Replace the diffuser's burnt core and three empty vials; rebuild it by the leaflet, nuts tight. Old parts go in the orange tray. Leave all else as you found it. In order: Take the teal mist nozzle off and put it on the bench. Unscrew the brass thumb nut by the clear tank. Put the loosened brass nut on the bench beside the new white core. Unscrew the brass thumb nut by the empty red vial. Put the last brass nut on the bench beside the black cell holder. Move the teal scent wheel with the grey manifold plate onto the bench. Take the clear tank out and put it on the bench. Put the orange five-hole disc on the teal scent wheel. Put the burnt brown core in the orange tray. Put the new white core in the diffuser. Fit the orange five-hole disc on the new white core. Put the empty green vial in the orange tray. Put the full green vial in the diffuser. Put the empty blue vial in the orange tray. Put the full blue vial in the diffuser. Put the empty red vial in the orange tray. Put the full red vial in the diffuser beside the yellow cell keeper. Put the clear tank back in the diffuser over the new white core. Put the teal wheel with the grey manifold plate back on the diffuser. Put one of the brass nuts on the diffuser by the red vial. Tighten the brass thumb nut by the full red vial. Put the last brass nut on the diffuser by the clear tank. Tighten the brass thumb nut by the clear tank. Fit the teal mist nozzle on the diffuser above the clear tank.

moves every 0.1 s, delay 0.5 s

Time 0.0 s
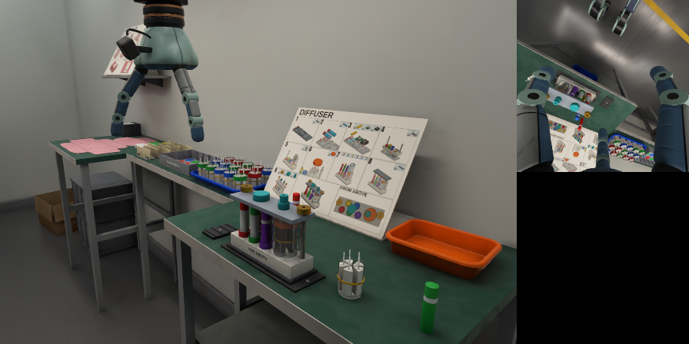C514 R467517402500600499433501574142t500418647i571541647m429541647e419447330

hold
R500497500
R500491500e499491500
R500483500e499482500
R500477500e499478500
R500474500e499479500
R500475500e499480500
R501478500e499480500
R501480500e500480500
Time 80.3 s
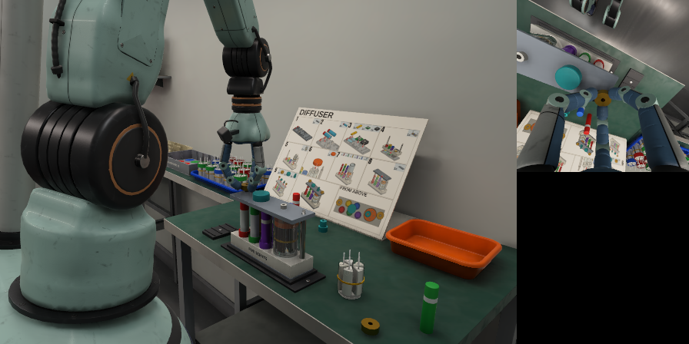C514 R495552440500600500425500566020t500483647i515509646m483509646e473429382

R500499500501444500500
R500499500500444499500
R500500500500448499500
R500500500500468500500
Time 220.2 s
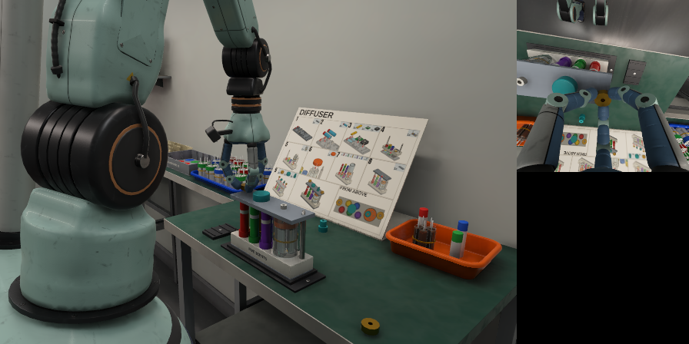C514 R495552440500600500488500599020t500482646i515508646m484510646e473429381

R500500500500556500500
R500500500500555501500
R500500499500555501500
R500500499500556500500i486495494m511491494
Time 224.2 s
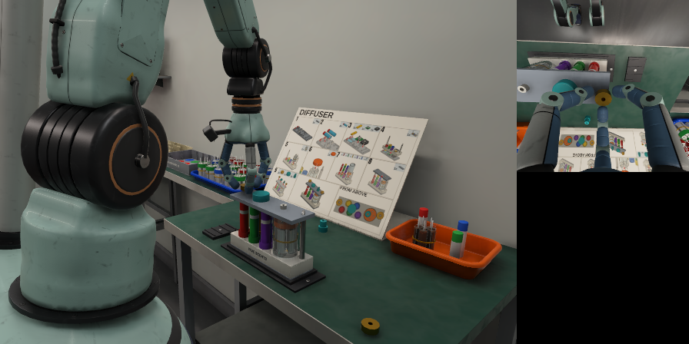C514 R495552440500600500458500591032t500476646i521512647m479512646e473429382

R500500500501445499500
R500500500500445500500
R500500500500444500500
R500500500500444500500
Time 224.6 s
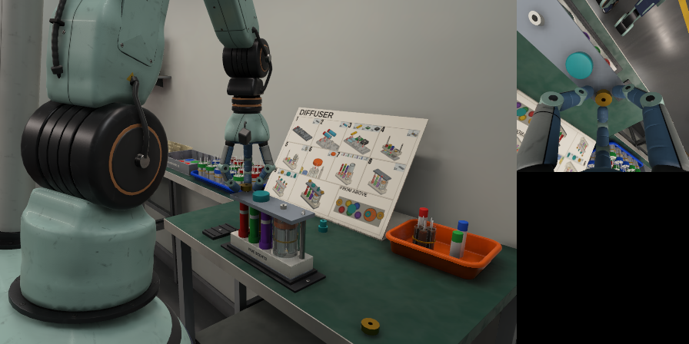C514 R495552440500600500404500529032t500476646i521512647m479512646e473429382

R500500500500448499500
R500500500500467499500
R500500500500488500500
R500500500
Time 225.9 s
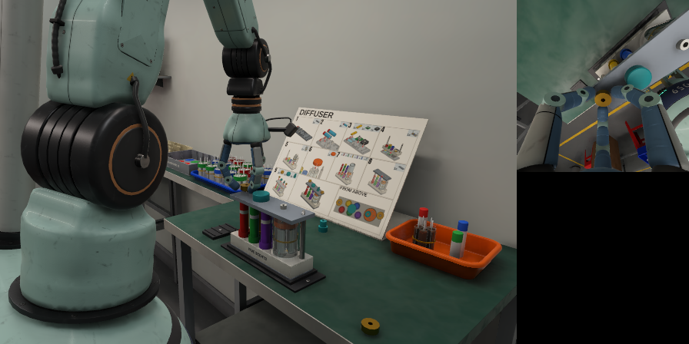C514 R495552440500600500446500416025t500480646i518511647m482510647e473429381

R500500500500556501500t500511495i486494493m513491493
R500500500500556501500
R500500500499556501500
R500499500499555501500
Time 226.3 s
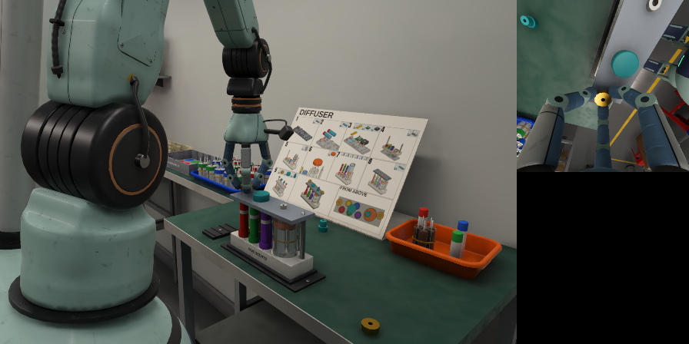C514 R495552440500600500405500467023t500481647i517509647m483510647e473429381

R500499500500556500500
R500500500500555500500
R500500500500556500500
R500499500500556501500
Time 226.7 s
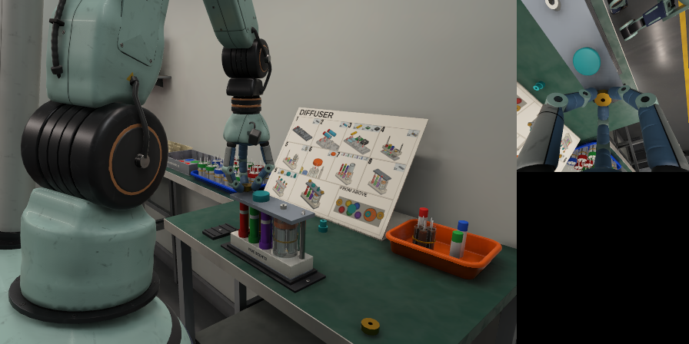C514 R495552440500600500412500548020t500482646i516508646m485510646e473429382

R500499500500555501500i486495493m511490493
R500500500500555500500
R500500500500555500500
R500499500500556501500
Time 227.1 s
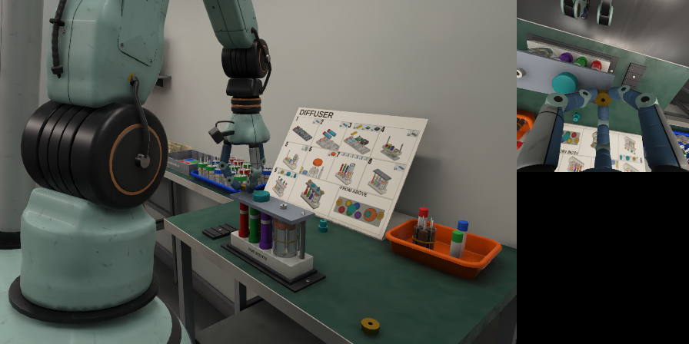C514 R495552440500600500477500597020t500482646i516508646m485510646e473429382

R500499500500556501500
R500500499500556500500
R500500499500556500500
R500499500500556501500
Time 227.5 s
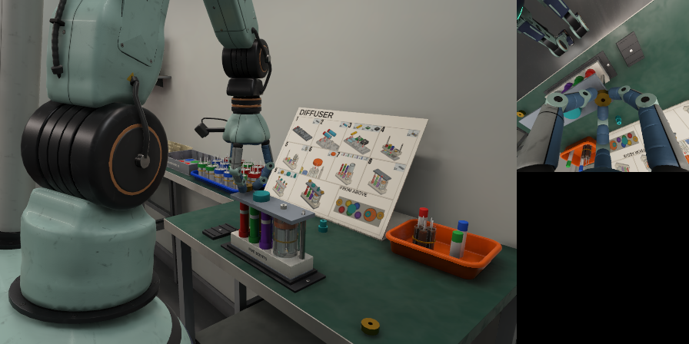C514 R495552440500600500557500582020t500482646i515509646m484509646e473429382

R500500500500556501500
R500500500500556500500
R500499500500555500500i488494494m513492494
R500500500500555500500
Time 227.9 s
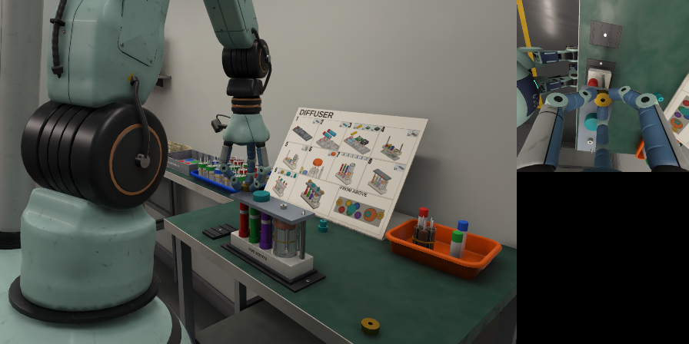C514 R495552440500600500599500513020t500482646i515509646m484509646e473429382

R500500500500556500500
R500500500500555500500
R500500500500552501500
R499500500500532501500
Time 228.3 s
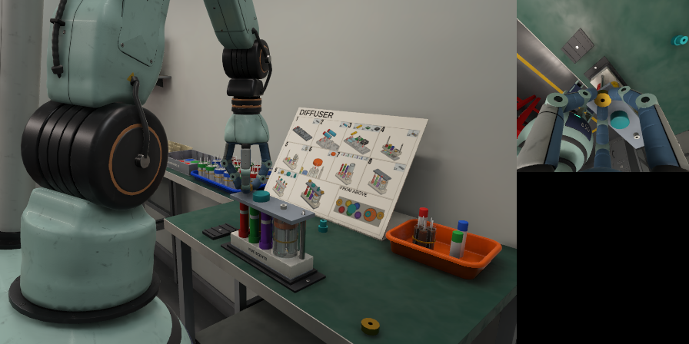C514 R495552440500600500576500435020t500482646i515509646m484509646e473429382

R499500500500512500500
hold
hold
R500499500500497500500t500507497i490496495m509493495
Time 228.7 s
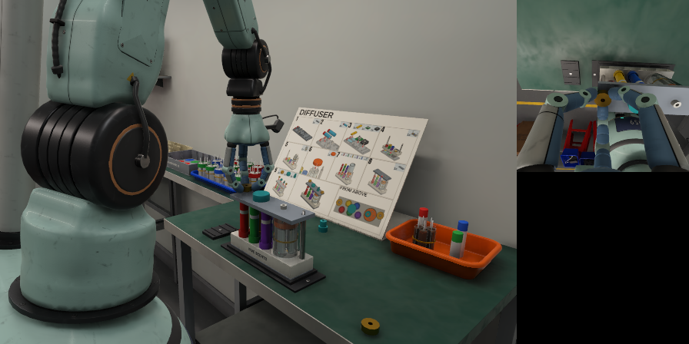C514 R495552440500600500504500400020t500482646i515509646m484509646e473429382

R500499500500491500500t500502499i497498499m503498499
R500500500500473500500t500499500i501500500m499501500
R500500500500454499500t500497500i503501500m498502500
R500500500500446499500t500496500i504502500m497503500
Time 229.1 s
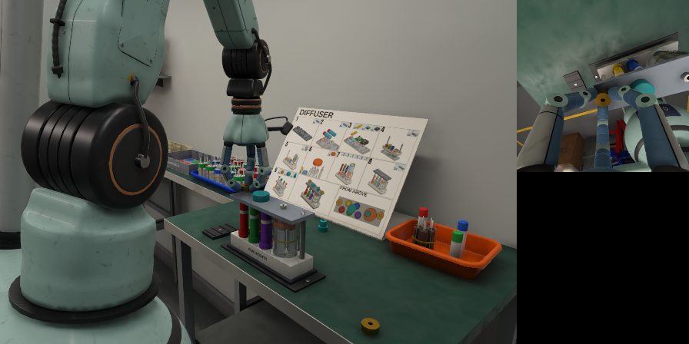C514 R495552440500600500484500401020t500482646i516509646m484509646e473429382

R500500500500445500500
R500500500500445500500m498501500
R500500500500445500500t500499500m498501500
R500500500500444500500t500499500i501501500
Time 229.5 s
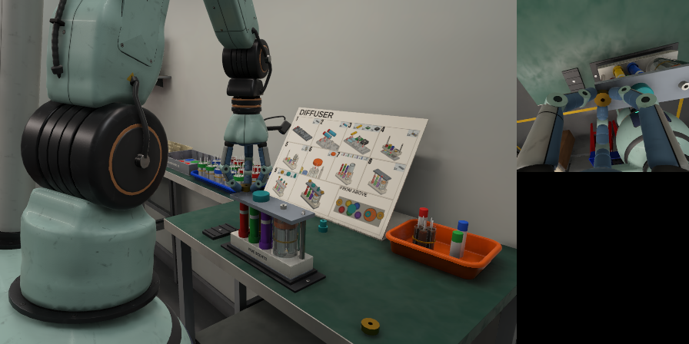C514 R495552440500600500513500401023t500481646i517510646m483509647e473429382

R500500500500444500500
R500500500501444500500t500499500
R500500500501445500500
R500500500500445499500
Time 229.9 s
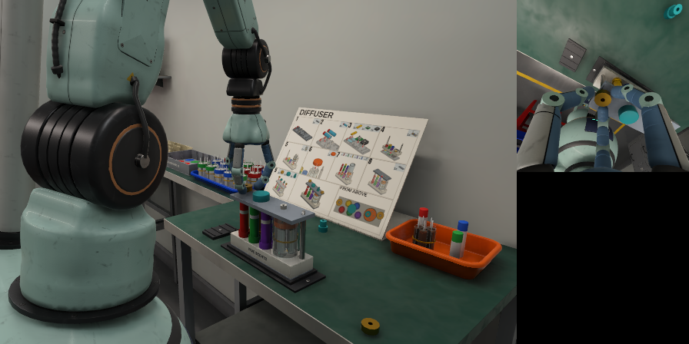C514 R495552440500600500582500442030t500477646i520511646m480512647e473429382

R500500500500444499500
R500500500500445500500
R500500500500445500500
R500500500500445500500
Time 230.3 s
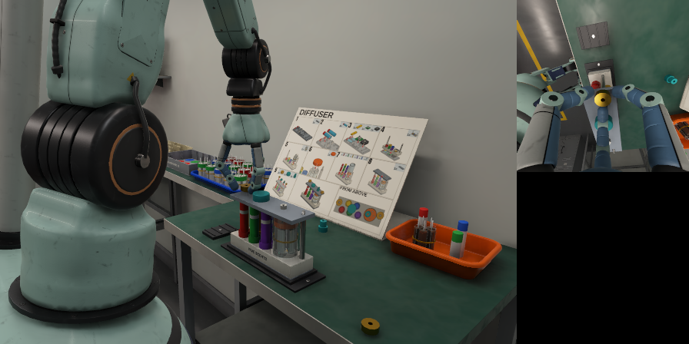C514 R495552440500600500598500522032t500476646i521512646m479512647e473429382

R500500500500444499500
R500500500500444499500
R500500500500444500500
R500500500500445500500
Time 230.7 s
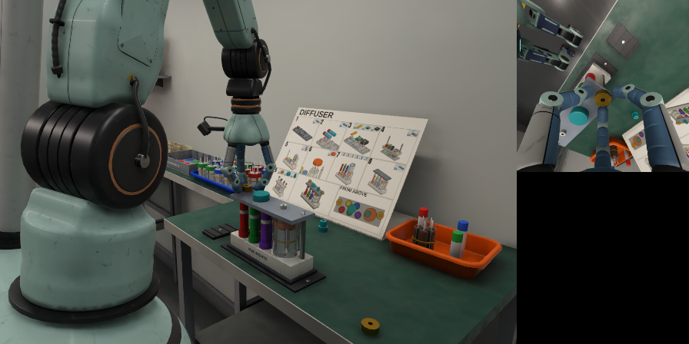C514 R495552440500600500549500587032t500476646i521512646m479512647e473429382

R500500500500445499500
R500500500500444499500
R500500500500445500500
R500500500500444500500
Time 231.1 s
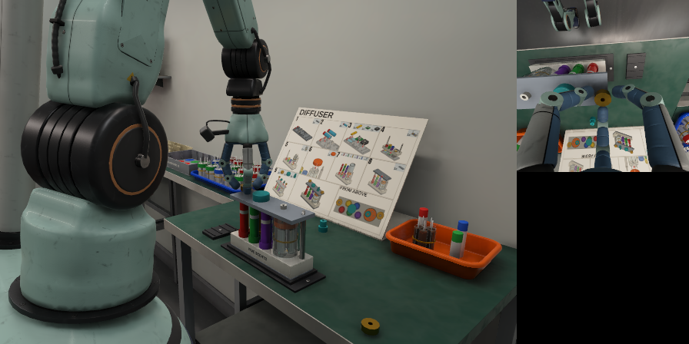C514 R495552440500600500468500595032t500476646i521512646m479512647e473429382

R500500500500444500500
R500500500500445499500
R500500500501444499500
R500500500501445500500
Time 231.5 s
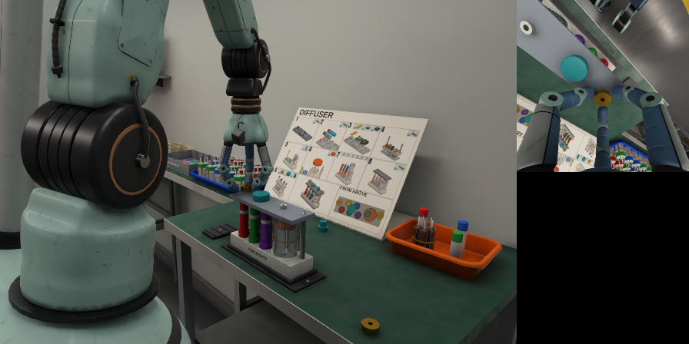C514 R495552440500600500409500540032t500476646i521512646m479512647e473429382

R500500500500449500500
R500500500500468500500
R500500500500488500500
hold
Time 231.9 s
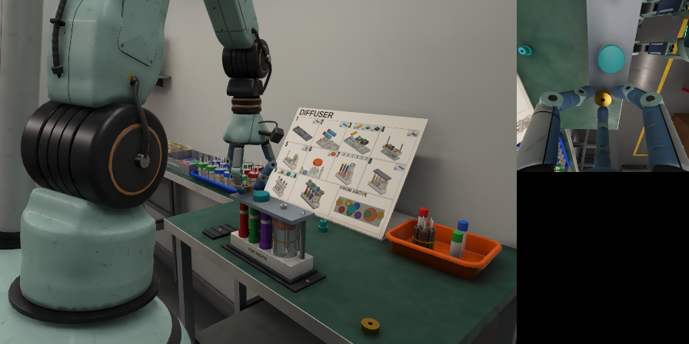C514 R495552440500600500409500459032t500476646i521512646m479512647e473429382

hold
R500500500500503500500t500504500i496498500m504498500
R500499499500509500500
R500499499500527500500t500504500i496497500m504497500
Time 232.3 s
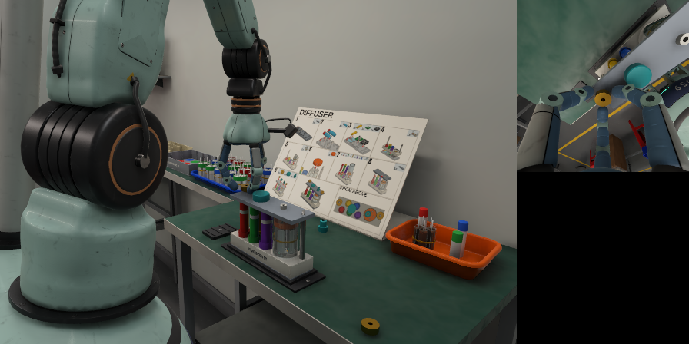C514 R495552440500600500448500415032t500476646i521512646m479512647e473429382

R500500500500546500500t500504500i496497500m504497500
R500500500500555500500t500499500i496497500m504497500
R500500500500556500500t500499500i499500500m501499500
R500500500500556501500t500504498i494498497m506496497
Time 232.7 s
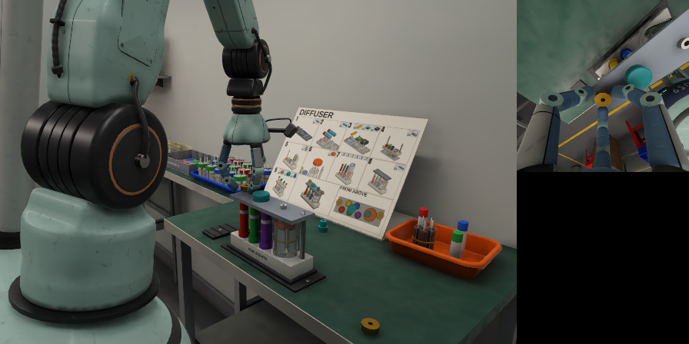C514 R495552440500600500445500416029t500478646i519511646m480511647e473429382

R500501500500556501500t500509497i490495495m511493494
R501501500499555501500t500512496i487492493m514490492
R500500500499555501500t500510496
R500500500500556500500i488493493m513489492
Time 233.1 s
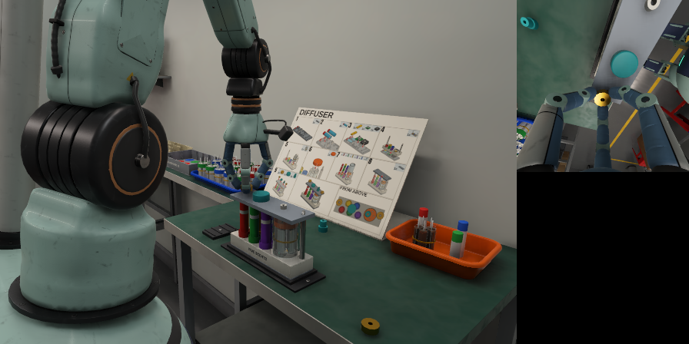C514 R495552440500600500405500468023t500479647i517508647m483510648e473429381

R500500500500556500500m512489492
R500500499500556501500
R501500499500556501500i488494494
R501500499500556500500
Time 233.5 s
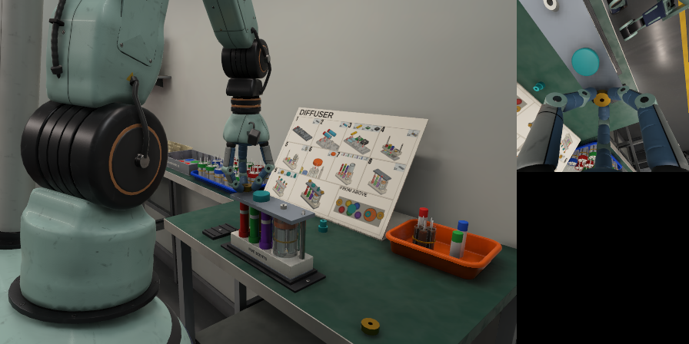C514 R495552440500600500413500549020t500482646i515508646m485511647e473429382

R500500499500556500500
R500500499500556501500
R501500499500555501500
R500500500500555501500i486494493m510488493
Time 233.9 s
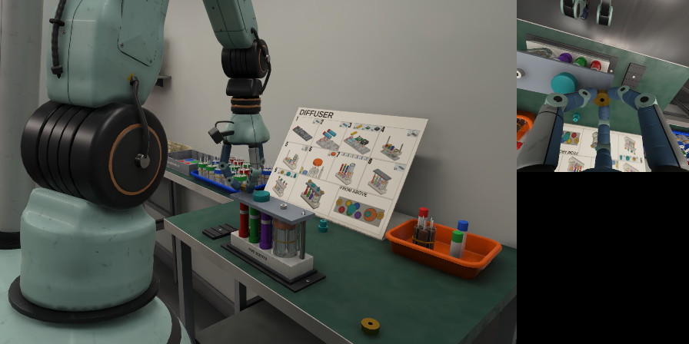C514 R495552440500600500478500598020t500482646i515508646m485511646e473429382

R500500500500556500500
R500500499500556500500
R500500499500556501500
R500500499500556501500
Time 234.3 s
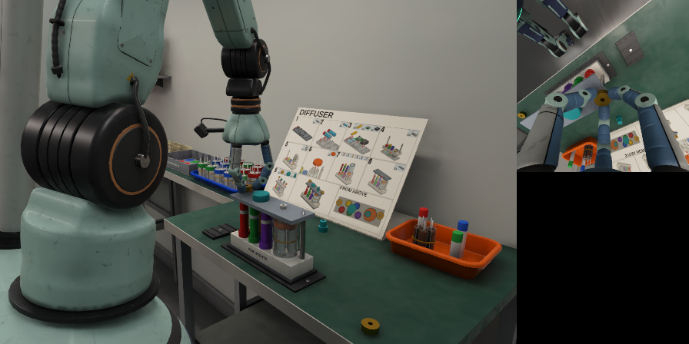C514 R495552440500600500558500582020t500481646i516508646m486511646e473429382

R500500500499555500500t500510495i488495494m511490494
R500500500499555500500
R500500500500556500500
R499500500500555500500
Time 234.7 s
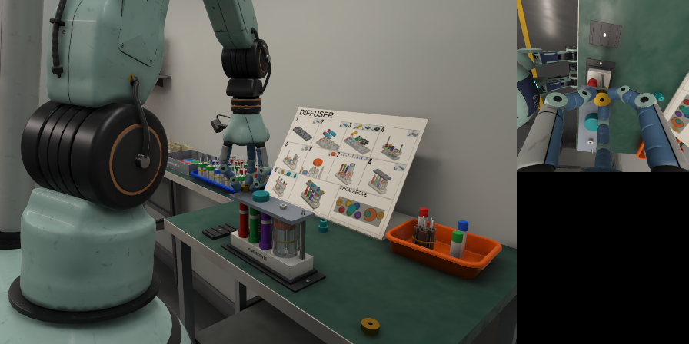C514 R495552440500600500599500512020t500481646i515508646m485510646e473429382

R499500500500555500500
R500500500500556500500
R500500500500552500500
R499500500500532500500
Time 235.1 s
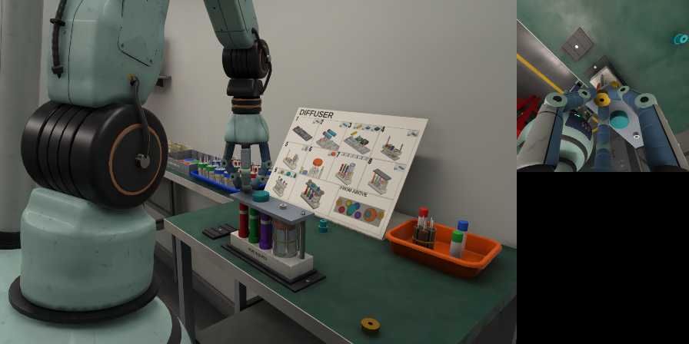C514 R495552440500600500575500434020t500481646i515508646m485510646e473429382

R499500500500511500500
hold
hold
R500500501500497500500t500505498i494497497m506494497
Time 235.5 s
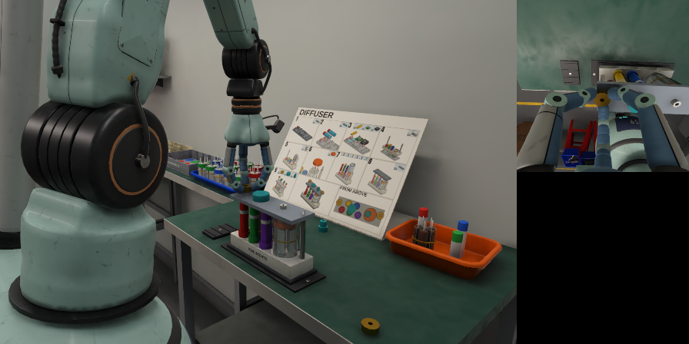C514 R495552440500600500502500400020t500481646i515508646m485510646e473429382

R500500501500491500500t500500501i499500500m501500500
R500500500500473500500t500498500i502501500m498501500
R500500500500455500500t500496500i504502500m497502500
R500500500500446500500t500497499
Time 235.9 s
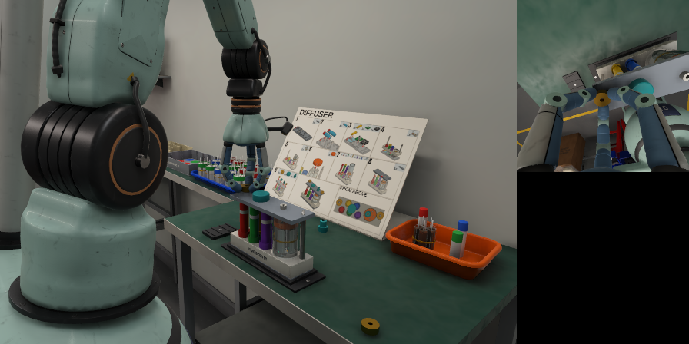C514 R495553440500600500483500401020t500481646i515508646m485510646e473429382

R500500500501445500500
R500500500501445500500i502501500m497501500
R500500500500444499500t500499501i502501501
R500500500500444499500m498500500
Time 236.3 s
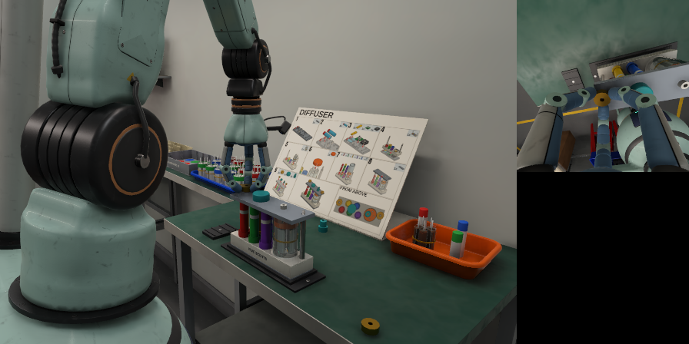C514 R495552440500600500512500401024t500479646i516510646m483511647e473429382

R500500500500444500500
R500500500500445500500i501501500
R500500500500445500500
R500500500500444500500
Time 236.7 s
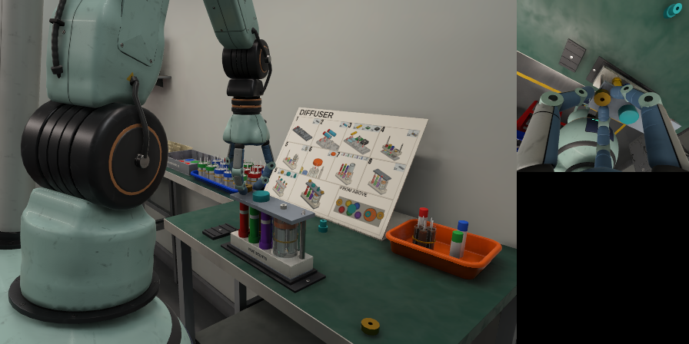C514 R495552440500600500581500442030t500477646i519511646m480513647e473429382

R500500500500445500500
R500500500500444499500
R500500500500444499500
R500500500500444500500
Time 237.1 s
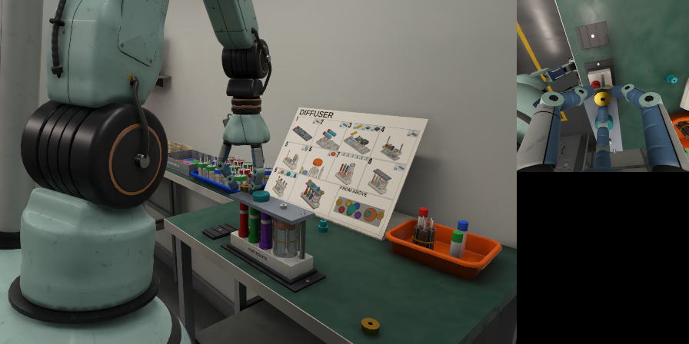C514 R495552440500600500598500522032t500476647i521512647m479512647e473429382

R500500500500445500500
R500500500500445500500
R500500500500445499500
R500500500500445499500
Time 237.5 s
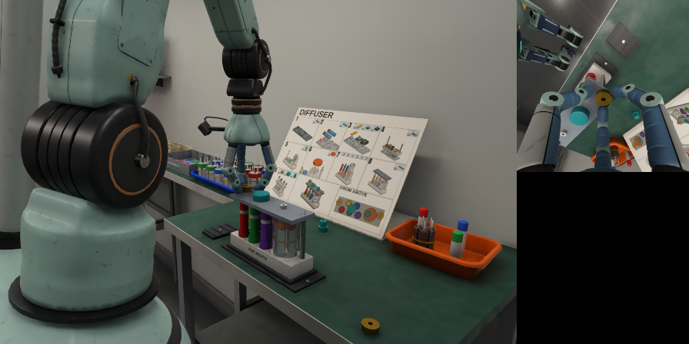C514 R495552440500600500549500587033t500476647i521512647m479512647e473429382

R500500500500445500500
R500500500500444500500
R500500500500444500500
R499500500500445499500
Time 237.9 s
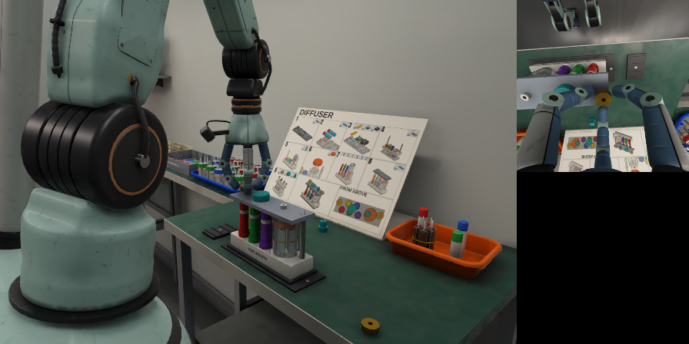C514 R495552440500600500468500595033t500476647i521512647m479512647e473429382

R500500500500445499500
R500500500500445500500
R500500500500445500500
R500500500501444500500
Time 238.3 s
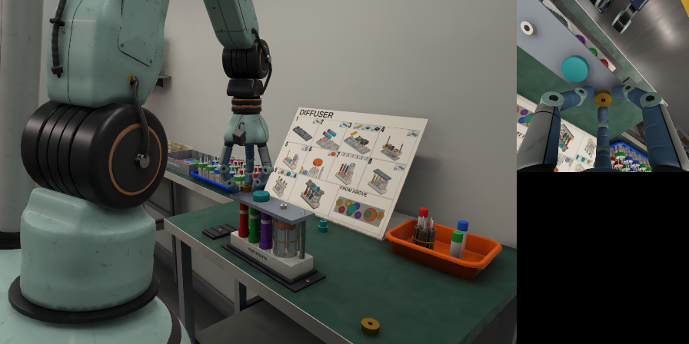C514 R495552440500600500408500539033t500476647i521512647m479512647e473429382

R500500500501448500500
R500500500500468499500
R500500500500489499500
R500500500500498500500
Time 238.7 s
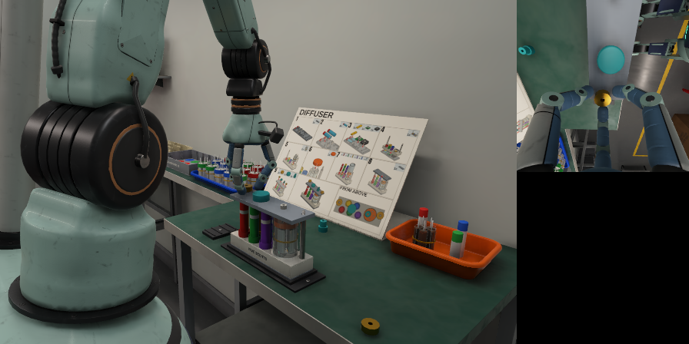C514 R495552440500600500409500458033t500476647i521512647m479512647e473429382

hold
hold
R500500500500503500500t500505500i495497500m505497500
R500499500500510500500
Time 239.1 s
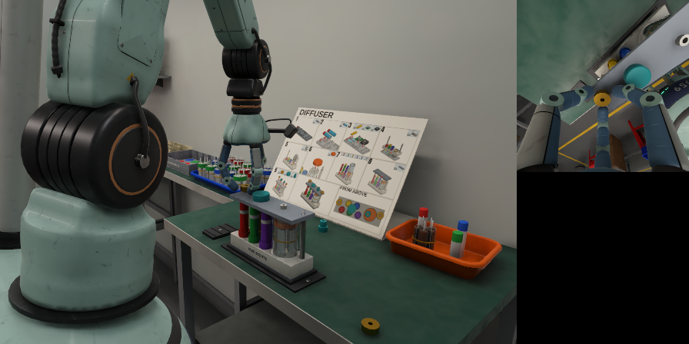C514 R495552440500600500448500414033t500476647i521512647m479512647e473429382

R500499500500528500500t500506500m505497500
R500500500500547500500t500505500i495497500m505497500
R500500500500555501500t500501500i495497500m501499500
R500500500500557501500t500504498i496498498m504496497
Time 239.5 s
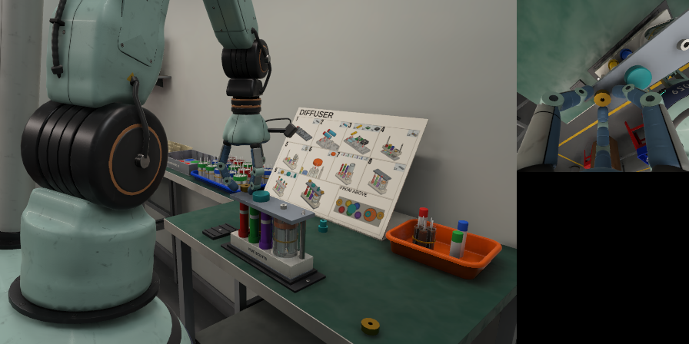C514 R495552440500600500449500414032t500476647i521512647m479512647e473429382

R500501500500558500500t500508496i491495495m509493495
R500501500500557500500t500512495i486493492m515490492
R500500500500557501500t500512495i486493492m515490492
R500500500500557501500m514491492
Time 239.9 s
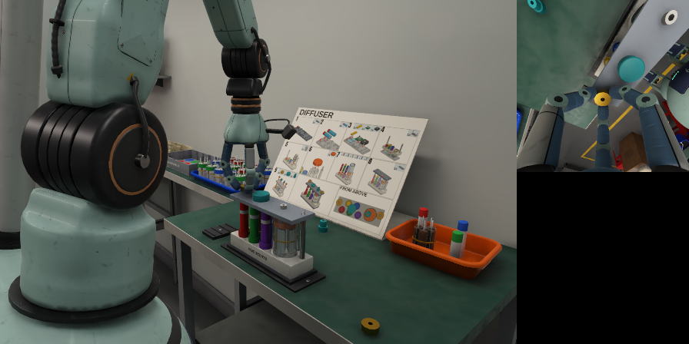C514 R495552440500600500413500450022t500481648i517509647m484510648e473429382

R500500500500558501500
R500499500500557501500
R500499500500557501500
R500500500499557500500
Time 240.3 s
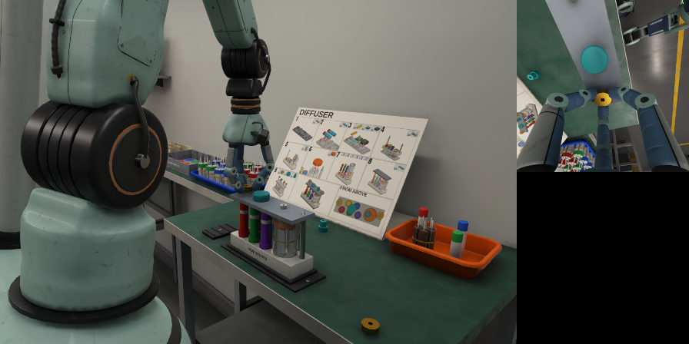C514 R495552440500600500406500533020t500482647i516509647m484510647e473429382

R500500500499557500500
R500499500500555501500
R501499500501548501500
R501500500500539500500
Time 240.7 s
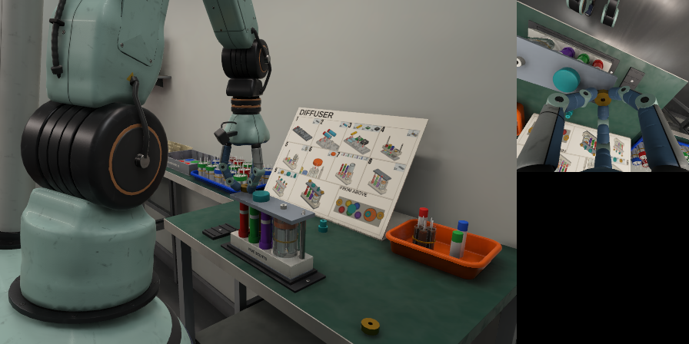C514 R495552440500600500464500593020t500482647i515509646m484510647e473429382

R500500500500535500500
R500499500500534500500t500509496i488494494m511492494
R500499500500534500500t500510495i487493493m513491493
R500499500500534500500t500509496i489494494m510492494
